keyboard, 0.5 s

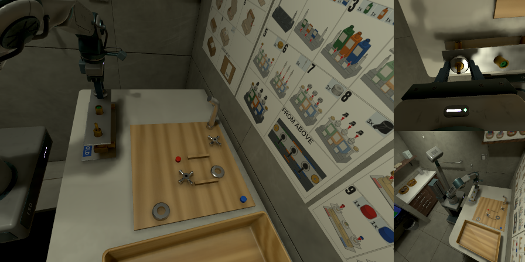R -272 459 602, 0 100 0, 28 0 -96, 47. Base. Camera 1432, 13 70 70, 98 -19 0

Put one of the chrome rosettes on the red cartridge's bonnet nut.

> f6 k1 z11
